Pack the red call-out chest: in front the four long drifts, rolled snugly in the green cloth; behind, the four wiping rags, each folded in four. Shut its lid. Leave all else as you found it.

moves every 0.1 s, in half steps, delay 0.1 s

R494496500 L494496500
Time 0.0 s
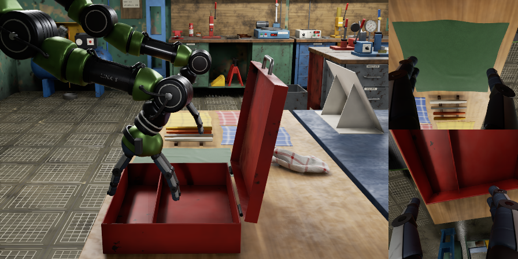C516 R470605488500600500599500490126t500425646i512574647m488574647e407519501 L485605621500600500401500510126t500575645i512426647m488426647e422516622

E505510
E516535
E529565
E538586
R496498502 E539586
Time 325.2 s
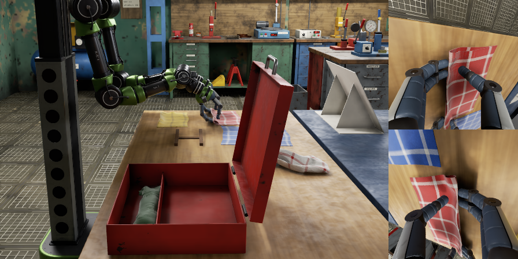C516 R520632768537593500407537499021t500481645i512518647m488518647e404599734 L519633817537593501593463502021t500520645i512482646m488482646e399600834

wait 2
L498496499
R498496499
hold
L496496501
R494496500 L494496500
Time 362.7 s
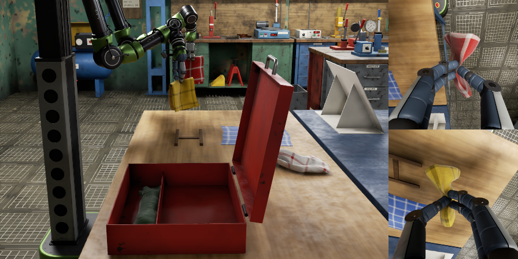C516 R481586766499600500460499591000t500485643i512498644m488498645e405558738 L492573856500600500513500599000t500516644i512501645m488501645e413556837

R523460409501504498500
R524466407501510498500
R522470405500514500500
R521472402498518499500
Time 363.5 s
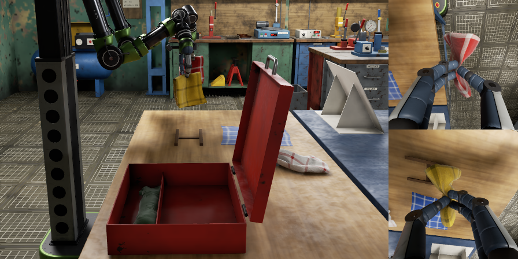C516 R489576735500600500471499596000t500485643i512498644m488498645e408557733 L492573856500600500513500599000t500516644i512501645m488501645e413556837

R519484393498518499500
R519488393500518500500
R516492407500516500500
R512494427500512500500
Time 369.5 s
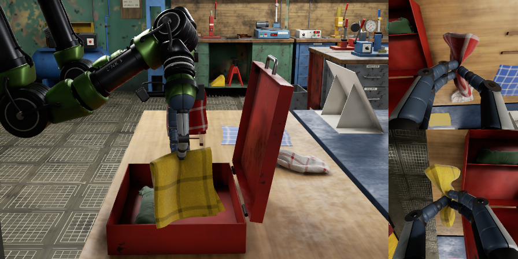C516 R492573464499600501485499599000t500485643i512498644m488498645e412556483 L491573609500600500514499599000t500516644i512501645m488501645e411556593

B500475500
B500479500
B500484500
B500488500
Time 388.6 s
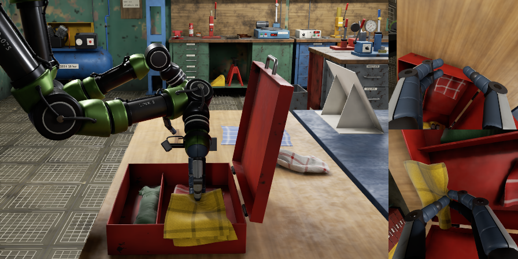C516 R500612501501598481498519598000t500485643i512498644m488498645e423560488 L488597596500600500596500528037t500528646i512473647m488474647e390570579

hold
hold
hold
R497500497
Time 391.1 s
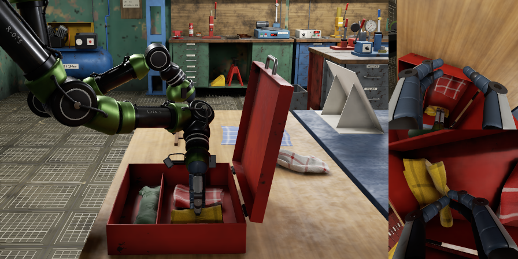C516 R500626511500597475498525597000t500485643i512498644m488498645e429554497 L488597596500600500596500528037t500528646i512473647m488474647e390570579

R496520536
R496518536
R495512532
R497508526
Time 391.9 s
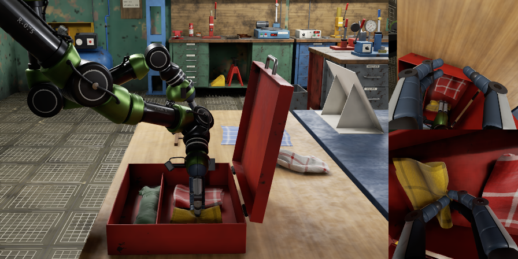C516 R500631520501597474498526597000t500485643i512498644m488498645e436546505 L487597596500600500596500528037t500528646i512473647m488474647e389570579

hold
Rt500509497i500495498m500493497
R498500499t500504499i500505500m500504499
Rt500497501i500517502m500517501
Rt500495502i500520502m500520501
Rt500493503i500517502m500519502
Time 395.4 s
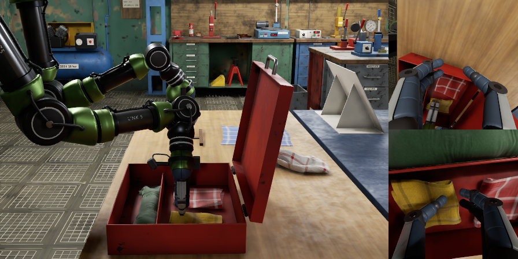C516 R490628518500600507498493600022t500480646i512519647m488519647e416562488 L487597596500600500596500528037t500528646i512473647m488474647e390570579

R496526499506500500500
R498516499
hold
R498504499
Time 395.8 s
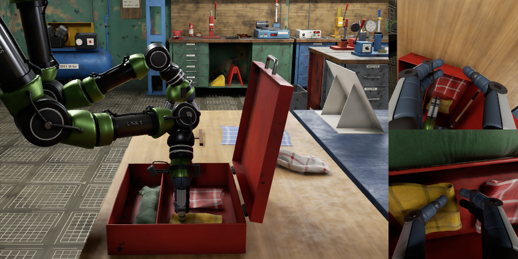C516 R490632519500599510498490599022t500480646i512519647m488519647e416563487 L487597596500600500596500528037t500528646i512473647m488474647e390570579

hold
hold
Rt500499500
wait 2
R498488499t500491500i500507500m500508500
R498472499498500499500t500489500
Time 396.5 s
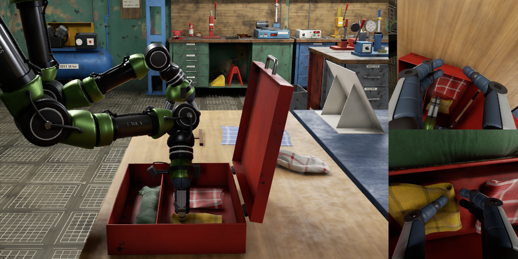C516 R490632519500599510498490599022t500480645i512520647m488519647e416563487 L487597596500600500596500528037t500528646i512473647m488474647e390570579

R499452498496500499500t500489500
R499436496494498500500t500497500
R498428491494492500500t500501500
R500426484492482500500t500503500
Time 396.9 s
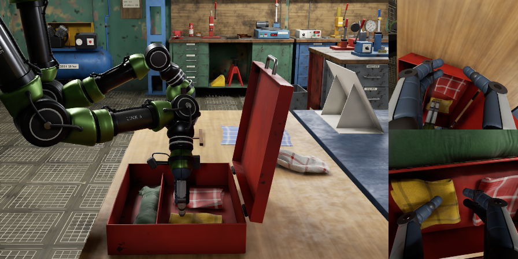C516 R490625518500600508497492600039t500470645i512526647m488526647e416563487 L487597596500600500596500528037t500528646i512473647m488474647e390570579

R500426471492472498500
R499430458492464498500
R499434450490460499500
R497440449490458499500
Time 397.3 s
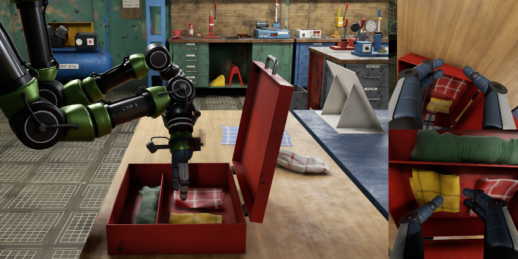C516 R491613514500600504482496598037t500472645i512526647m488527647e414564485 L487597596500600500596500528037t500528646i512473647m488474647e390570579

R496448455492458498500
R495456465496456499500
R493462471498456499500
R492464477500456500500
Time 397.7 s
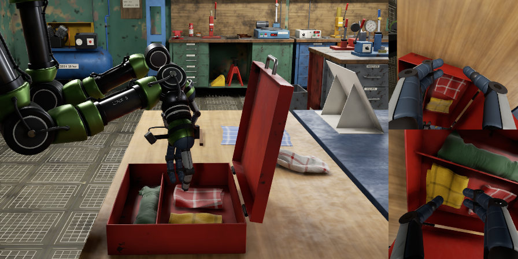C516 R490605507500600500459500591037t500472645i512526647m488527647e409566482 L487597596500600500596500528037t500528646i512473647m488474647e390570579

R491468479500456500500
R490470483501454498500
R490474483501454498500
R490476485501454498500
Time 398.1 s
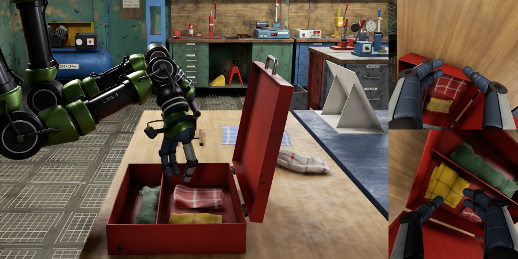C516 R489600504500600500438500578037t500472645i512526647m488527647e405567479 L487597596500600500596500528037t500528646i512473647m488474647e390570579

R492480485500454500500
R493484488498454499500
R495486488498456499500
R494488490500456500500
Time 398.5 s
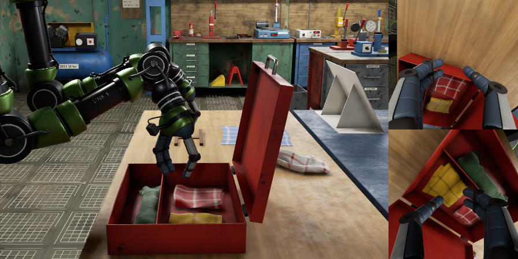C516 R488597502500600500420500559037t500472645i512526647m488527647e401568476 L487597596500600500596500528037t500528646i512473647m488474647e390570579

R494488490500456500500
R494490490500454500500
R494492492501454498500
R494492492501456498500
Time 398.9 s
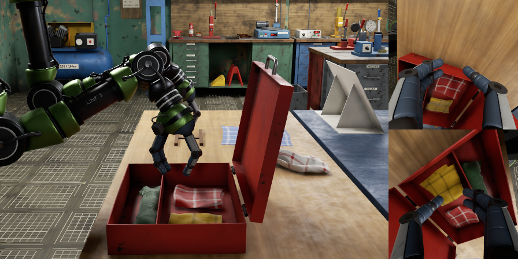C516 R487596500500600500407500538037t500472645i512526647m488527647e398569474 L487597596500600500596500528037t500528646i512473647m488474647e390570579

R495494495501462498500
R497498497500470500500
R499498498
hold
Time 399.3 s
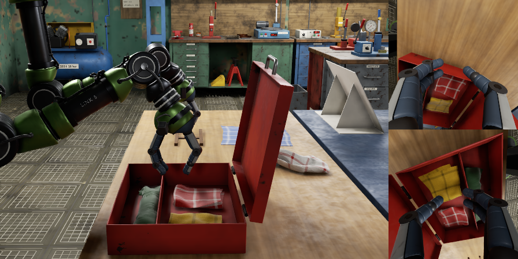C516 R487595500500600500402500518037t500472645i512526647m488527647e395569472 L487597596500600500596500528037t500528646i512473647m488474647e390570579

hold
hold
hold
B500504500
B500511500
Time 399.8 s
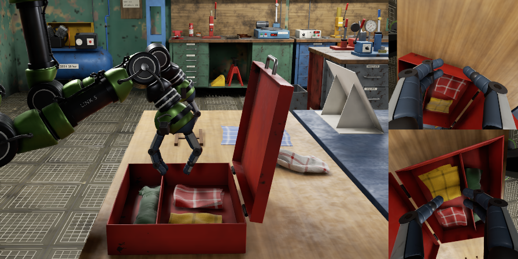C516 R487595499500600500401500516037t500472645i512526647m488527647e395569472 L487597596500600500596500528037t500528646i512473647m488474647e390570579

R498500501500498500500 B501521500
B502530500
R497498510 B502538500
B502545500
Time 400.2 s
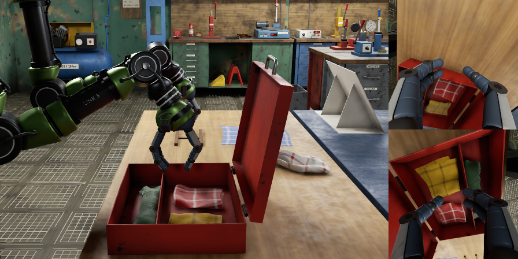C516 R487595508500600500401500515037t500472645i512526647m488527647e395569480 L488597604500600500596500528037t500528646i512473647m488474647e390570587

B502552500
B502557500
B502561500
B503564500
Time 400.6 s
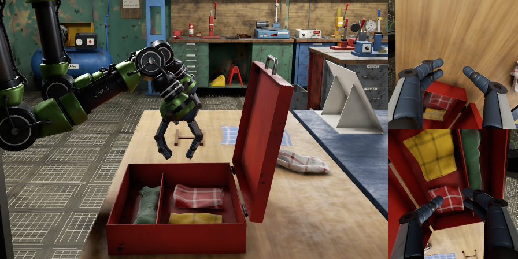C516 R488595531500600500401500515037t500472645i512526647m488527647e396569501 L489597627500600500596500528037t500528646i512473647m488474647e391570608

B503567500
B503569500
B502569500
B503567500
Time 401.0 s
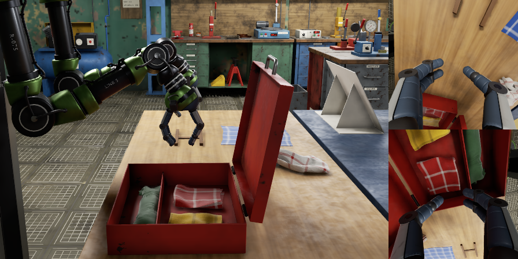C516 R489595559500600500401500515037t500472645i512526647m488527647e397569528 L490597655500600500596500528037t500528646i512473647m488474647e392570635

B503565500
B502561500
B502557500
B502551500
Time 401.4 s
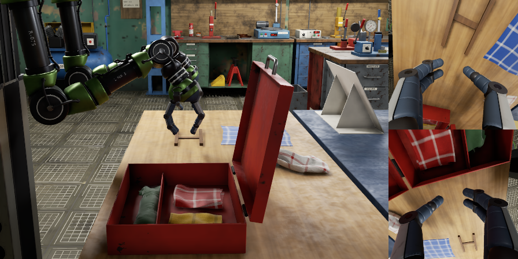C516 R490595586500600499401500515037t500472645i512526647m488527647e398569556 L491598683500600499596500528037t500528646i512473647m488474647e393570663

B502545500
B501537500
B501529500
B501521500
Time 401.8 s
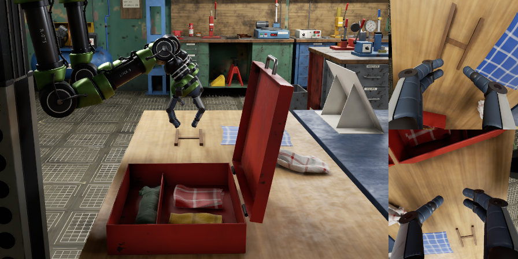C516 R491595604500600499401500515037t500472645i512526647m488527647e398569575 L491598701500600499596500528037t500528646i512473647m488474647e393570682

B501512500
hold
hold
hold
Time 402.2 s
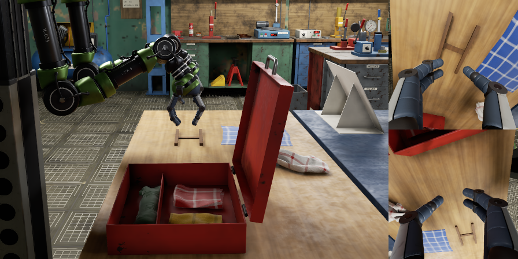C516 R491595608500600500401500515037t500472645i512526647m488527647e398569581 L491597705500600500596500528037t500528646i512473647m488474647e394570688

hold
hold
hold
R512492503 L513492491
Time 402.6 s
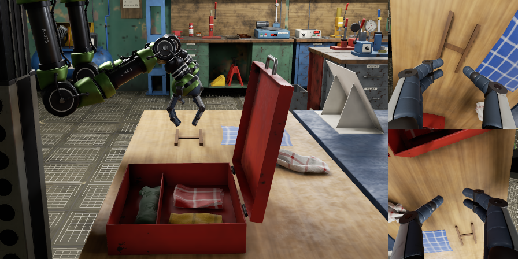C516 R491595608500600500401500515037t500472645i512526647m488527647e399569580 L491597704500600500596500528037t500528646i512473647m488474647e394570688

R526486503 L530484475500502500500
R548478505500498500500 L556474455500506500500
R567472506500496500500 L574468441500506500500
R578466509 L587462433500508500500
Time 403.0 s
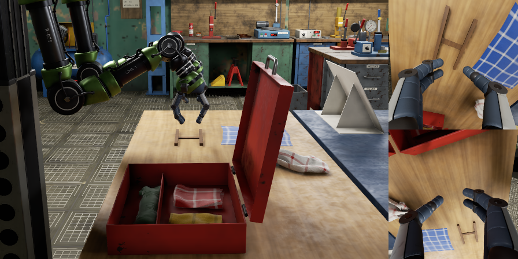C516 R496593609500600500401500514037t500472645i512526647m488527647e402569582 L497595700500600500596500527037t500528646i512473647m488474647e398569688

R582462510500496500500 L592458430500508500500
R582460512 L590458429500508500500
R580460511501496498500 L590456429501508498500
R580460509501496498500 L590456427499508498500
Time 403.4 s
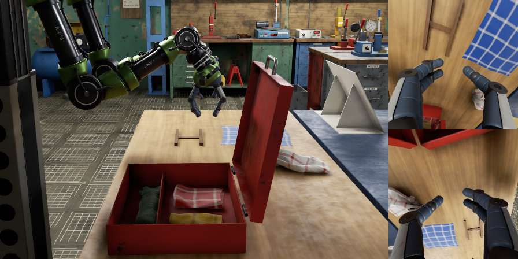C516 R510587610499600500401499512037t500472645i512526647m488527647e415566586 L512589689499600500597501522037t500528646i512473647m488474647e413567687

R580462510501496498500 L590456427499508498500
R582462510500496500500 L592458428500508500500
R582462510500496500500 L592458428500508500500
R582462510 L592458428500508500500
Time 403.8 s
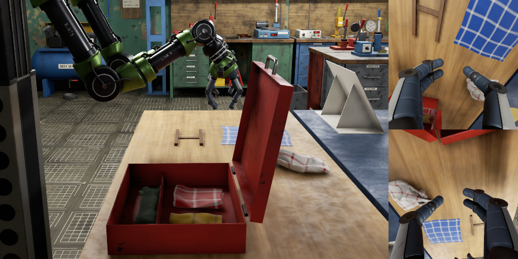C516 R523581612499600500401500510037t500472645i512526647m488527647e428560589 L527582678499600500598501518037t500528646i512473647m488474647e428561683

R582462510501496498500 L592456428499508498500
R580460511501496498500 L590456429499508498500
R578462511501496498500 L587458431499508498500
R568466510 L575464440501506498500
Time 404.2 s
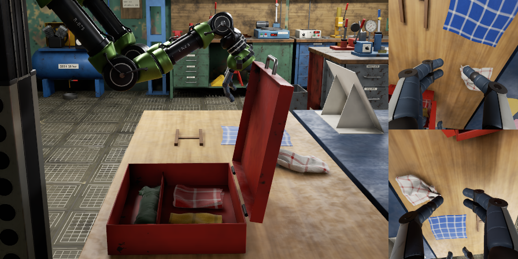C516 R537576614499600500400499508037t500472645i512526647m488527647e441553592 L542576666499600500599501514037t500528646i512473647m488474647e443552678

R554474507 L559470452
R532482505 L535480470501502498500
hold
hold
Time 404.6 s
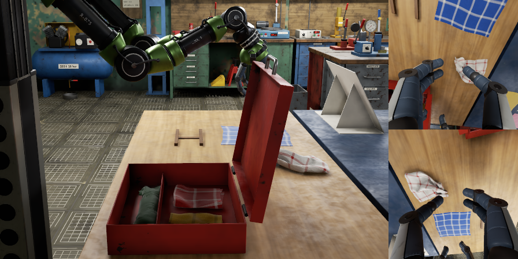C516 R546572615500600500400500507037t500472645i512526647m488527647e449546594 L552572659500600500599500511037t500528646i512473647m488474647e453543673

hold
hold
R498500499500498500500
R498500499
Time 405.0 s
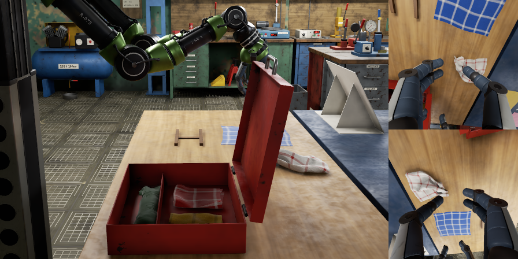C516 R546571615500600500400500507037t500472645i512526647m488527647e450546594 L552571658500600500599500511037t500528646i512473647m488474647e454542673

hold
hold
R496500499 L498500499
R496510499e504508501 L496510501e504508501
R498524499e504524501 L498524499e506522502
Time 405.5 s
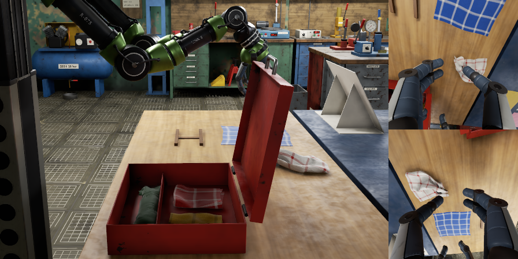C516 R546572615500600500400500506037t500472645i512526647m488527647e450546594 L552571658500600500599500511037t500528646i512473647m488474647e454543673

R498542499e504540501 L498542499e504540501
R498556499e502550501 L498556499e504548501
R498564499e500554500 L498566499e502552501
R498562499e500554500 L498564501e502552501
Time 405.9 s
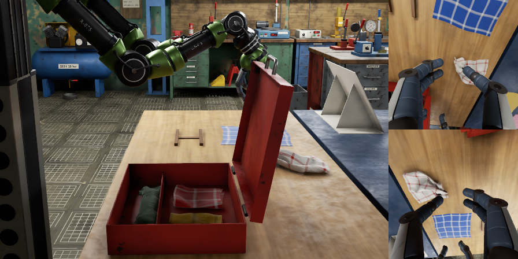C516 R546577615500600500400500506037t500472645i512526647m488527647e450551594 L552577658500600500599500511037t500528646i512473647m488474647e454548673

R496558501e502554501 L496558501e504552501
R496554501e504552501 L496552499e504552501
R496554501e504552501 L496552499e504552499
R498554499e504552501 L498554499e504550499
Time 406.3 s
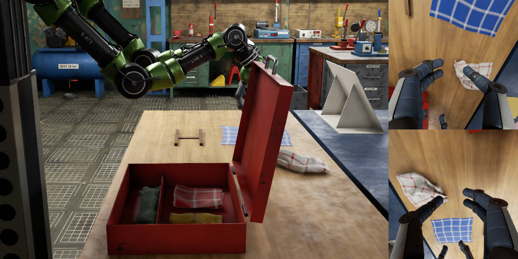C516 R546587615500600500400500506037t500472645i512526647m488527647e449560594 L552587658500600500599500511037t500528646i512473647m488474647e453557673

R498550499e504550501 L498550499e506550500
R498552499e504552501 L498552499e506550502
R498552499e504552501 L498552499e504550501
R498554499e504552501 L498554499e504550501
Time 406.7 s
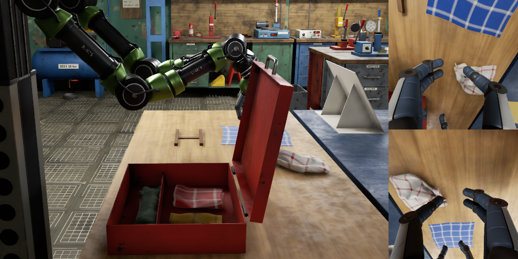C516 R546596615500600500400500506037t500472645i512526647m488527647e449569594 L552596658500600500599500511037t500528646i512473647m488474647e453566673

R498552499e504552501 L498552501e504550501
R498550499e504552501 L498550501e504550501
R498544499e506550502 L498544501e506550500
R498532499e506542502 L498532499e508542500
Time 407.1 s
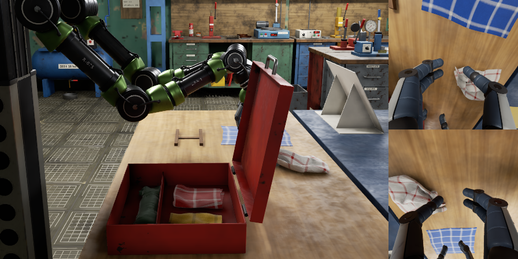C516 R546605615500600500400500506037t500472645i512526647m488527647e449578594 L552605658500600500599500511037t500528646i512473647m488474647e453575673

hold
hold
L496500499
hold
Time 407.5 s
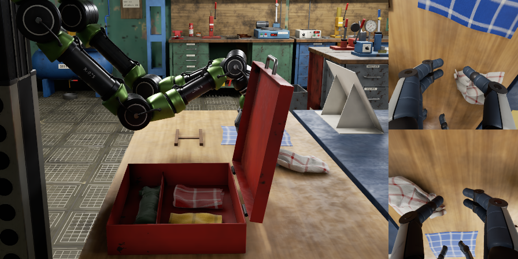C516 R546609615500600500400500506037t500472645i512526647m488527647e450584594 L552609658500600500599500511037t500528646i512473647m488474647e454580673

hold
hold
R496500499i500499500m500498500 Lt500499500i500501500m500502500
R487498494t500502499i500498499m500497499 L498498499498494499500t500495500i500505500m500506500
R476496489500502500500t500508498i500494498m500493498 L498498499499486498500t500495500
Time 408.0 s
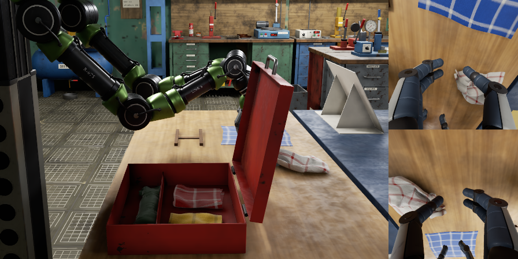C516 R546609615500600500400500506037t500472645i512526647m488527647e450583594 L552609658500600500599500511037t500527646i512473647m488474647e454580673

R462494481t500503499i500498499m500497499 L498496499498476493500t500495500i500505500
R451492476500504500500t500507499i500494499m500494499 L499496498496468491500t500496499i500503499m500504499
R443490472t500498501i500501501m500502501 L499496498495462488500t500498500i500502500m500501500
R441490472500504500500 L501498496495458488500
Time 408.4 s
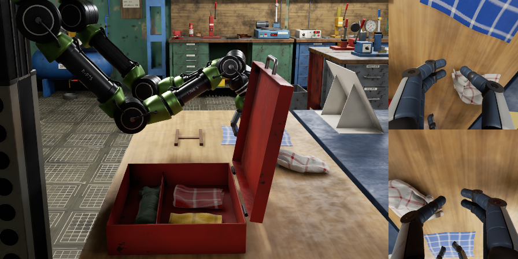C516 R541609613500600500400500507027t500478644i512522645m488521646e446587593 L552609658503600499598497522025t500522645i512479647m488480647e453581673

R443490472500504500500i500503501 L501500496497458489500
R447490475t500498501 L502500494497458489500
R448492478500504500500 L502500492495458488500
R449492480 L502500492493458488500
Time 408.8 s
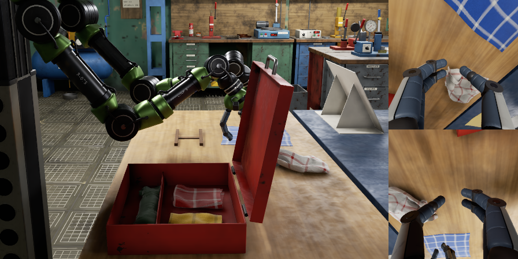C516 R532607608501600500400501509031t500476645i512523646m488523647e440592590 L553609657510600498590492544024t500521645i512480647m488480647e452582671

R451492481 L501500490491458487500
R451490481499502502500 L502502486491460487500
R453490483 L501504480489460487500
R455490483500504500500 L502506478489460489500
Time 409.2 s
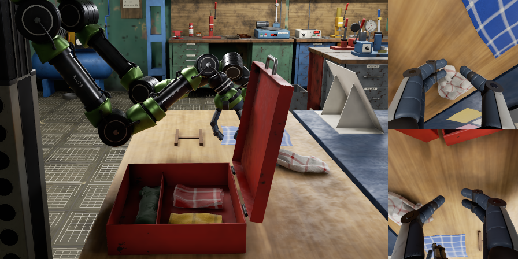C516 R524606605501600500401501511032t500475646i512524646m488524647e435595589 L554609656517598496576489564024t500521646i512480647m488480647e451582669

R456492486500504500500 L502508476489460489500
R458494486 L505510474489460489500
R463494490 L505512472489460489500
R467494491500502500500 L508512471487460488500
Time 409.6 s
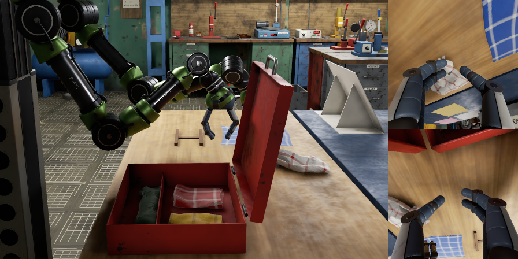C516 R518605603501600500401501513032t500475646i512524646m488524647e430598587 L555611652525597495559489580024t500521646i512480647m488480647e451581667

R471494492500504500500 L510516470487460488500
R472494495 L513520468485462488500
R476496496 L515526467483462487500
R480496497499502502500 L518530465483464487500
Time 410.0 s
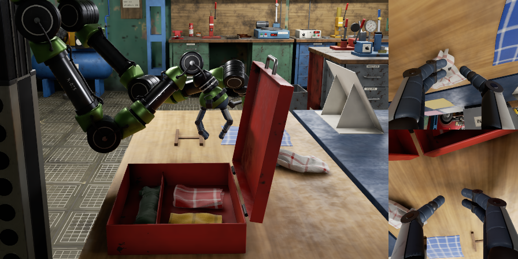C516 R513604601501600500401501514032t500475646i512524646m488524647e427599587 L557613647532594494539492592024t500521646i512480647m488480647e452579664

R484498498 L517528469485468488500
R488498499500502500500 L515524475488474491500
L508516486491484494500
hold
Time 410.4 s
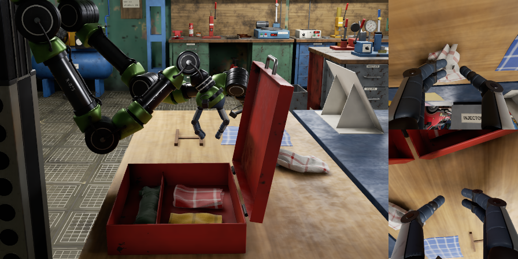C516 R510604601500600500401500515032t500475646i512524646m488524647e426600586 L560618642540591493521499598024t500521646i512480647m488480647e454576661

hold
hold
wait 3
R498498501
R497498503
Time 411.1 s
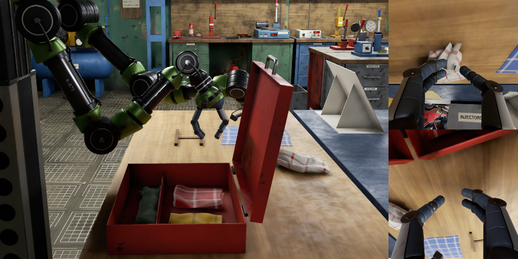C516 R510604601500600500401500516032t500475646i512524646m488524647e425600586 L561619641541591492518500598024t500521646i512480647m488480647e454576660

hold
hold
hold
L500502500
L504508499
